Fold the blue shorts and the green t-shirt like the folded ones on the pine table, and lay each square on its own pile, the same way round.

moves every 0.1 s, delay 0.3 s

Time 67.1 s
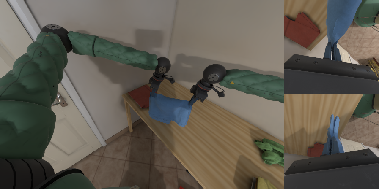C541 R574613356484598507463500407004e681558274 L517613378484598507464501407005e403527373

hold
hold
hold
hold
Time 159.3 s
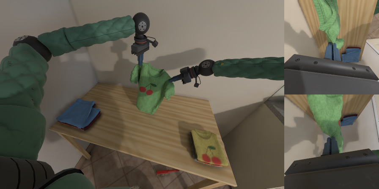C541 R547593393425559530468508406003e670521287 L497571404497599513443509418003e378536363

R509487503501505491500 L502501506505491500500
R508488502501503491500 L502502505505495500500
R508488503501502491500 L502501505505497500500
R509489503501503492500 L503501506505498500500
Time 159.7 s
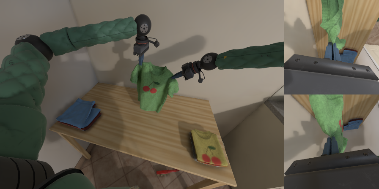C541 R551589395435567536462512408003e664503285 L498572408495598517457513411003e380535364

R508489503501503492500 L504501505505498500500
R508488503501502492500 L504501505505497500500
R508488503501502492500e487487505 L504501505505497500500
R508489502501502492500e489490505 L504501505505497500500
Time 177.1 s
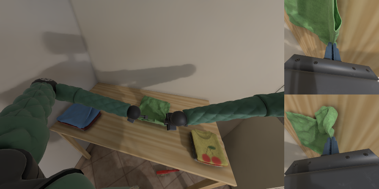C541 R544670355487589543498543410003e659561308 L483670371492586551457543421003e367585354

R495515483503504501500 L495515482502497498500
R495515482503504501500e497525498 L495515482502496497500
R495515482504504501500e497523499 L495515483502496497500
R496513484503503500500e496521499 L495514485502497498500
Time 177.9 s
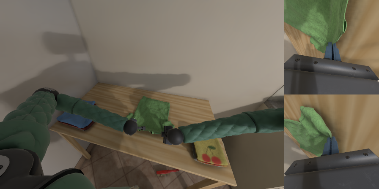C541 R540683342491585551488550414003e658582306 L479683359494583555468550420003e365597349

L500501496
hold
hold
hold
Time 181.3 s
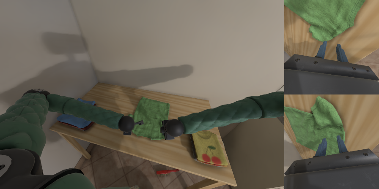C541 R537664343494592540513540409033e651556317 L475668350494591542502542409032e356592343

R489489540495490493500e469472522 L492494509494487492500
R489490541495490493500e468476521 L493495509494487492500
R489492539494490494500e469484519 L494496508494487493500
R489494539494490494500e468489519 L496497508494487493503
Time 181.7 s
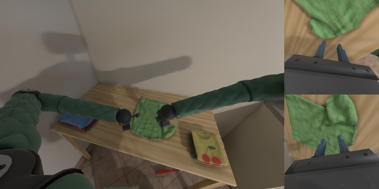C541 R532659362499595530532529410038e639543325 L471665354498595531526530408037e349589338

R490496536495490494500e469495518 L497498506494487493500
R490496534496489495503e471497516 L498497506495488494500
R489498533496488497500e473504515 L498498506495488496500
R488500532496488498500 L498498506496488498500
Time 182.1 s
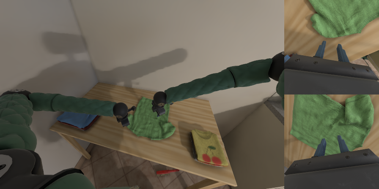C541 R527657378504597522546518413038e628537332 L469665358503597523546519413040e345587334

R488500531497489499500 L499498506497488499500
R488501531497488500500 L499499506497488500500
R487502532497488500500 L499499506497488500500
R487503531498488500500 L499499506497488500500
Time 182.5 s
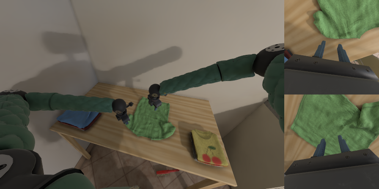C541 R523658390504598517560511420041e619538337 L468665360504598518559512420040e344586333

R486503531498488500500 L498499506497488500500e504499505
R486504532497488500500 L499499506497488500500
R485506532497488500500 L500499506497488500500
R486506532498488500500 L500500506497488500500
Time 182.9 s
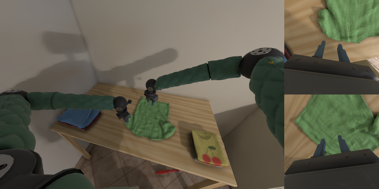C541 R516659406502599513574507433041e611543341 L467665364501599513574508433040e345587334

R485507531498488500500 L500500506497488499500
R485507532497488499500 L500500505497488499500
R484510532497488499500 L500500506497488500500
R484510532498488500500 L501501506497488500500
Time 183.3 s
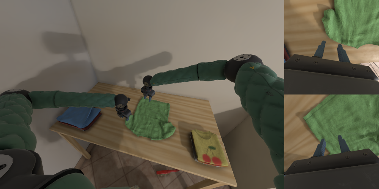C541 R511662418500600509583505445041e601551345 L467665366500600509583505445040e347587334

R484511530498488500500 L502501505497488499500
R485511529498489500500 L502500505497489499500
R487510525498491500500 L502500504497491500500
R490508520499493500500 L502500503498492500500
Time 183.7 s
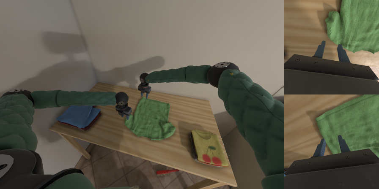C541 R504667431500600504592502460041e587562348 L467666369500600504591502460040e348588335

R493505513499495499500 L501500502499494500500
R496502508500496499500 L501500500499497500500
R499500504
hold
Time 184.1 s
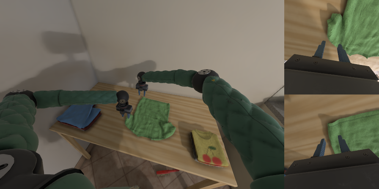C541 R499671441499600500596501472041e574570349 L468667371500600501596500472040e349589335

hold
hold
R501500498 L500501499
R501502497500501500497 L499505498500502500500
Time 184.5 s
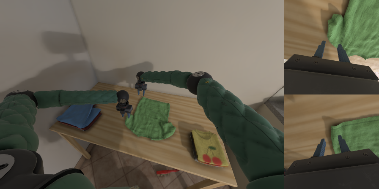C541 R498672443500600500597500474041e572571349 L468667371500600500596500473040e349589336

R501506495500501500497 L498511496500504500500
R502509495500501500500 L497515495500506500500e501503500
R503511495500502500500 L497518496501507500500
R503511496 L497518497501507500500
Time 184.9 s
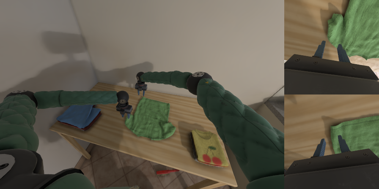C541 R498674443500600500596500473038e572572349 L467671371500600500595500470040e349590335

R502512497 L499519497500505500500
R500513498500501500500 L500518498500503500500
R500513498 L500517499500502500500
R501512498 L500515499
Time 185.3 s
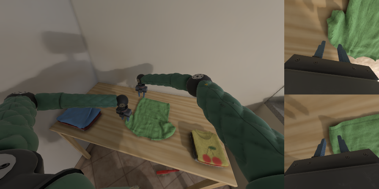C541 R499680442500600500596500471038e572575349 L466679370500600500592500462040e349592335

R501509498 L501511499
R501505498 L501507499
R501501499
R501499499
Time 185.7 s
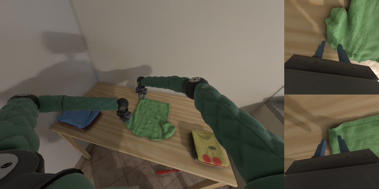C541 R499685441500600499596499471038e570579348 L466685370500600500592500461040e350595334

hold
hold
L501499499
R501502498 L501503499
R501505498 L500506498
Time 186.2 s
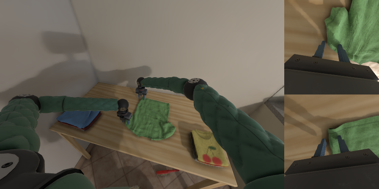C541 R499686442500600500596499471038e570579348 L466686370500600500592500461040e350595334

R500505498 L500505498
R500502499 L501502499
L501501499
R501500498 L501501499
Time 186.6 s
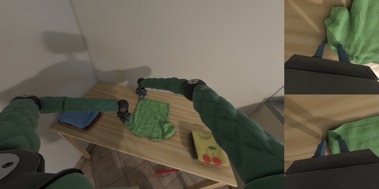C541 R499688442500600499596499471038e569581348 L466688370500600500592500461040e350596334

R501500498
R501501499 L501501499
L500501499
R501500498501500501495 L500501499500500501493
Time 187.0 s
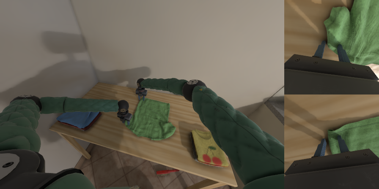C541 R499689442500600500596499471038e569582348 L466689370500600500592500461040e351597334

L501501498
R503500498500500500489 L503501498500500500487
R503500498 L503501498
R503500498500500500492 L502501498501500500492
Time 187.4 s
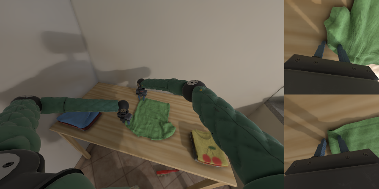C541 R499689442500600500596500471033e569582348 L466689370500600500592500461033e351597335

R503500498 L503501497
R503500497500500501496 L503501497500500501497
R504500497 L503500498
R504500497500500500495 L503501498500500501494
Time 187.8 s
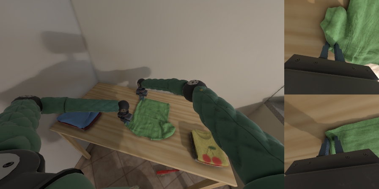C541 R500689442500600500596500471015e570582348 L467689370501600500592499461016e351597335

R504500498 L503501498
R503500498501500500497 L503500497500500500497
R504500498
R504501498 L503501497
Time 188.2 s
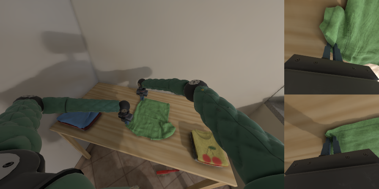C541 R501689441500600500596500471010e571582348 L468689370500600500592500461010e352598336

R504500497 L503501497
R504500497 L503500497
L502501498
R502500498
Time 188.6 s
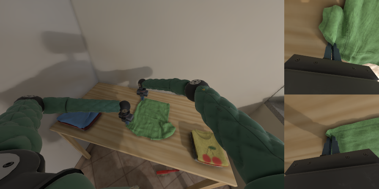C541 R502689441500600500596500471005e572581348 L469689369500600500592500461005e353598336

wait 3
R502499498500500501500 L502498498500500501500
R503498498 L503496498501499502500
R504496497500500502500 L505493497501499502500
R504493497501500503500 L507489496501499503500
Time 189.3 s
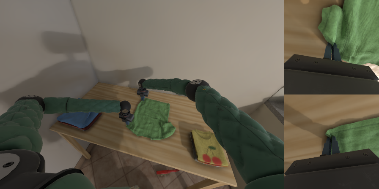C541 R502689441500600500596500471005e573581348 L470689369500600500592500461005e353599337

R506491497502500504495 L509486496501499504500
R506490497502500505500 L511484496502499505500
R506490497501500505500 L512484496502498506500
R506490497501500506500 L513485495502498506500
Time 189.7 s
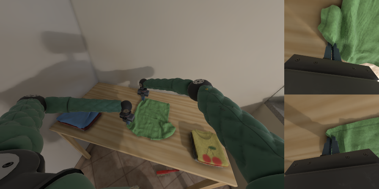C541 R503688440496600501596504471004e578579347 L472686368497600501592504462005e356599338

R505491497502500506500 L513486495502498506500
R507492497502500506500 L512487495502498506500
R506492497502500506500 L512488495502498506500
R507492497502500506500 L512490495501498506500
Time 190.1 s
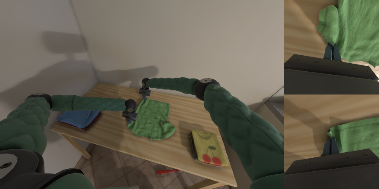C541 R505684440489599503595512471003e586578346 L476680366489599504593512464005e362600344

R505493497502500506500 L513491495501499506500
R506493497502500506500 L513492495502499506500
R506494497502500506500 L513492495502498506500e522502514
R507495497502500506500 L513493495502498506500e523502514
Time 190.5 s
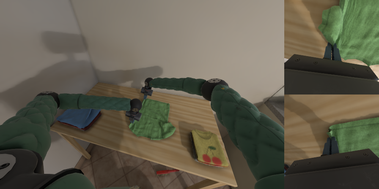C541 R507682439481598506594520471003e594578344 L481676365480598505592520467005e370601349

R506496496501500506500 L512494496502498506500e523503513
R506497497501500506500 L512497495502498506500e523506511
R506497497502500506500 L513498495502498506500e524502513
R506497497502500506500 L513499495502498506500e526497515
